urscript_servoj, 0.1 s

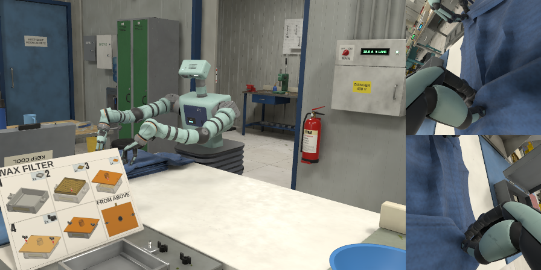R joints 88 20 -33 37 73 -78 2, 744 -90 893, 6 -17 -98, 76 65 -6, 0, tips 14 36 102, 18 48 104, 4 49 105. L joints 76 25 -22 52 78 -84 -12, 719 125 874, 13 11 -99, -58 81 2, 0, tips 13 -35 103, 17 -48 105, 4 -49 104. Torso joints 175. Base. Camera 1861 1620 1386, -73 -66 -19, -67 74 3
servoj([1.5309, 0.3543, -0.5737, 0.6482, 1.2777, -1.3558, 0.0421]) # right
rq_move(255) # right
set_thumb([0.014, 0.036, 0.102]) # right
set_index([0.018, 0.048, 0.104]) # right
set_middle([0.004, 0.049, 0.105]) # right
servoj([1.3271, 0.4348, -0.3797, 0.9042, 1.3633, -1.4712, -0.2062]) # left
rq_move(253) # left
set_thumb([0.013, -0.035, 0.103]) # left
set_index([0.017, -0.048, 0.105]) # left
set_middle([0.004, -0.049, 0.104]) # left
set_torso([0.175])
set_base([0.000, 0.000, 0.0000])

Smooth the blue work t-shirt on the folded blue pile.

set_thumb([0.015, 0.047, 0.098]) # right
set_index([0.017, 0.039, 0.101]) # right
set_middle([0.004, 0.044, 0.103]) # right
servoj([1.3304, 0.4329, -0.3805, 0.9035, 1.3626, -1.4730, -0.2024]) # left
rq_move(255) # left
set_thumb([0.015, -0.048, 0.098]) # left
set_index([0.017, -0.038, 0.101]) # left
set_middle([0.004, -0.045, 0.103]) # left
